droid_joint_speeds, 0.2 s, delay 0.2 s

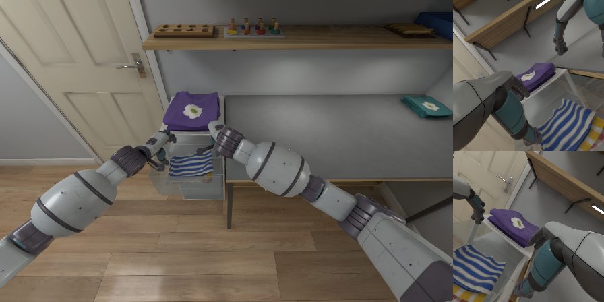R joints 57 25 -60 106 3 -68 55, 734 49 909, 32 7 -94, 92 19 33, 100, tips 22 -2 153, 30 118 154, 5 118 154. L joints 32 49 -32 110 14 -41 41, 715 265 869, 39 -8 -92, -90 16 -40, 89, tips 22 0 154, 30 -109 155, 6 -110 155. Torso joints 521. Base. Head 0 49. Camera 163 0 1492, 66 0 -75, 0 -100 0

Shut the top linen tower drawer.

[-0.08, 0.25, 0.07, 0.39, 0.01, -0.10, 0.02, 0.16, 0.000, 0.000, 0.000, 0.000, 0.000, 0.000, 0.000, 0.000, 0.000, -0.33, -0.05, 0.20, 0.28, -0.38, 0.00, 0.20, 0.35, 0.000, -0.009, 0.000, 0.000, 0.015, 0.000, 0.000, 0.016, 0.000, -0.005, 0.000, 0.000, 0.00, 0.00, 0.00]
